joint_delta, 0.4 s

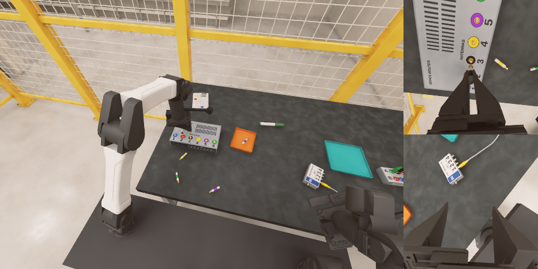R joints 3 -56 144 63 104 -116, 237 -370 184, 49 -21 -85, -81 -48 -35, 75. L joints 11 35 73 72 90 115, 486 176 112, 0 -1 -100, -97 -25 0, 7. Camera 27 17 699, 59 14 -79, 22 -98 0

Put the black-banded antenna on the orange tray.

L549496407501485442493
